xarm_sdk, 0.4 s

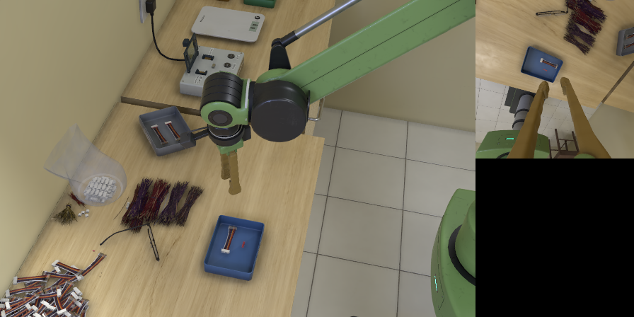R 618 25 215, -4 -20 -98, 59 -80 14, 26. Camera 427 957 1189, 14 -71 -69, -97 -22 3
arm.set_servo_cartesian([618.1, 25.0, 215.1, 172.0, 8.4, 35.3])
arm.set_gripper_position(229)

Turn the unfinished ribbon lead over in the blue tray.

arm.set_servo_cartesian([615.5, 33.6, 187.1, 172.4, 15.3, 51.7])
